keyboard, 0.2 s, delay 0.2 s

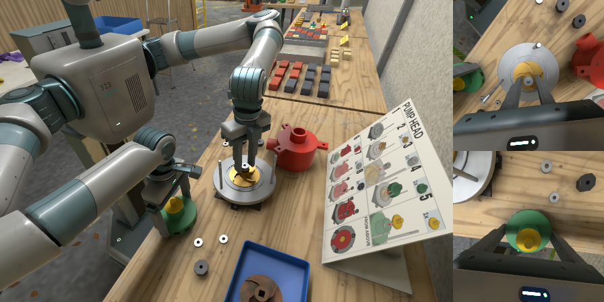R -159 564 366, 0 100 0, -36 0 -93, 116. L 43 484 479, 0 100 0, 84 0 54, 37. Base. Camera 586, -2 67 75, 100 2 0

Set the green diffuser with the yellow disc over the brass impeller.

R> x10 L> q24
